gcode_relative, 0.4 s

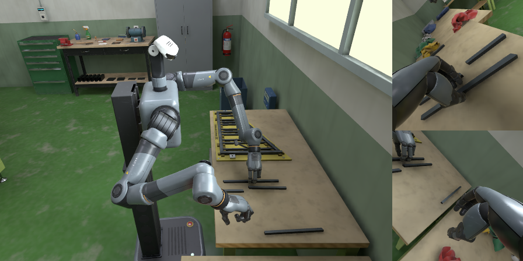R 300 -518 176, 5 1 -100, 98 18 5, 41, tips 17 18 124, 26 76 125, 6 76 125, -13 41 66. L 468 -150 24, -1 -6 -100, 11 99 -6, 19, tips 17 -29 124, 25 -65 125, 6 -65 125, -13 -40 67. Base. Camera 134 -1130 909, 6 86 -51, 100 -9 -4

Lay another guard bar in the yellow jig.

T1 G91 G1 X0.0 Y0.0 Z0.0 A0.0 B0.0 C0.0 S41.5
T2 G91 G1 X0.4 Y-0.2 Z-7.5 A0.0 B0.0 C0.0 S18.9
